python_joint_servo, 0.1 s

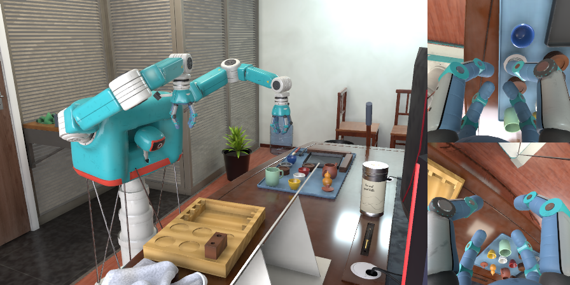R joints 115 29 -60 105 116 -98 16, 290 13 279, 0 0 -100, 0 100 0, 51, tips 0 -32 123, 32 0 123, 0 32 123, -32 0 123. L joints 121 97 -124 95 -70 78 67, 426 524 156, 0 1 -100, 58 81 1, 24, tips 0 21 122, 16 0 121, 0 -16 121, -16 0 121. Torso joints 329. Base. Camera 1152 -973 564, -57 78 -26, 81 59 -3
right.servo_j([2.013, 0.499, -1.052, 1.832, 2.032, -1.713, 0.280])
right.gripper.move(0.051)
right.move_thumb(0.000, -0.032, 0.123)
right.move_index(0.032, 0.000, 0.123)
right.move_middle(0.000, 0.032, 0.123)
right.move_ring(-0.032, 0.000, 0.123)
left.servo_j([2.112, 1.687, -2.167, 1.660, -1.219, 1.360, 1.163])
left.gripper.move(0.024)
left.move_thumb(0.000, 0.021, 0.122)
left.move_index(0.016, 0.000, 0.121)
left.move_middle(0.000, -0.016, 0.121)
left.move_ring(-0.016, 0.000, 0.121)
torso.move(0.329)
base.move(0.000, 0.000, 0.000)

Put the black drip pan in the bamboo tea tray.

right.servo_j([2.014, 0.499, -1.051, 1.831, 2.032, -1.714, 0.280])
right.move_thumb(0.000, -0.032, 0.124)
left.servo_j([1.997, 1.634, -2.119, 1.555, -1.195, 1.322, 1.374])
left.gripper.move(0.030)
left.move_thumb(0.000, 0.022, 0.123)
left.move_index(0.022, 0.000, 0.123)
left.move_middle(0.000, -0.022, 0.123)
left.move_ring(-0.022, 0.000, 0.123)
